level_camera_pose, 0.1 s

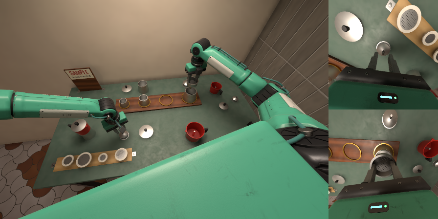R 176 541 594, -1 100 0, 94 1 35, 42. L -241 641 304, 1 100 0, -84 1 -54, 30. Base. Camera 715, 0 82 57, 100 0 0
R544635399499600500594501535042 L440660326501600500416501446030 B500500500

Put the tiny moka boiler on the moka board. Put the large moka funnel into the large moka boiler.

R545640397499600499594501535045 L440663326
